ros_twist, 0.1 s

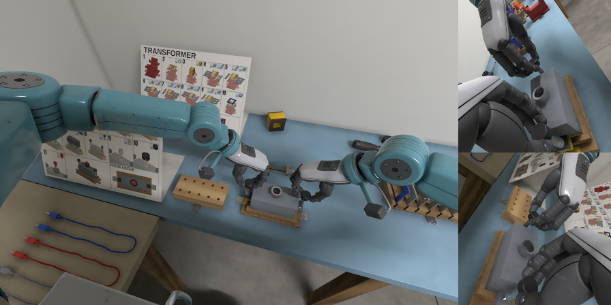R 438 -95 111, 0 0 -100, 34 94 0, 18, tips 15 29 124, 24 61 125, 7 62 125. L 437 50 110, -1 1 -100, -34 94 1, 18, tips 15 -29 124, 24 -62 125, 6 -61 125. Base. Head 15 48. Camera 121 21 576, 65 17 -74, 26 -97 0

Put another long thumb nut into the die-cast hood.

right_twist: {linear: {x: 0.000, y: -0.001, z: -0.026}, angular: {x: -0.08, y: -0.02, z: 0.00}}
right_gripper: {position: 0.003}
right_thumb: {thumb_x: 0.005, thumb_y: 0.026, thumb_z: -0.014}
right_index: {index_x: -0.006, index_y: -0.017, index_z: -0.001}
right_middle: {middle_x: -0.004, middle_y: -0.016, middle_z: -0.005}
left_twist: {linear: {x: 0.007, y: -0.008, z: -0.023}, angular: {x: -0.04, y: -0.01, z: 0.00}}
left_gripper: {position: 0.003}
left_thumb: {thumb_x: 0.001, thumb_y: -0.030, thumb_z: -0.010}
left_index: {index_x: -0.005, index_y: 0.012, index_z: -0.010}
left_middle: {middle_x: 0.001, middle_y: 0.012, middle_z: -0.011}
cmd_vel: {linear: {x: 0.000, y: 0.000}, angular: {z: 0.00}}
head: {pan: 0.00, tilt: 0.00}
